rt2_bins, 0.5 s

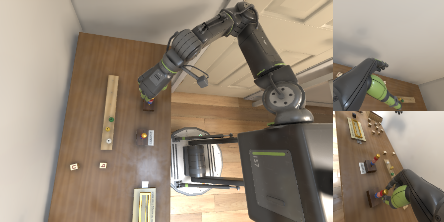R 405 -284 108, 1 0 -100, 77 64 0, 7, tips 16 31 125, 15 61 126, 7 45 70, -9 41 62, -22 41 56. L 591 108 259, -1 -95 -30, -97 -7 24, 96, tips 15 12 123, 21 -106 124, 4 -106 125, -13 -107 122, -28 -104 102. Camera 480 -100 662, -22 -22 -95, -98 5 21

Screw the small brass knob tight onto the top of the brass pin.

0 128 128 128 128 128 128 255 117 135 129 138 122 128 128 128 128 128 128 128 128 128 128 128 128 128 128 128 128 0 128 128 128 128 128 128 128 128 128 128 128 128 128 128 128
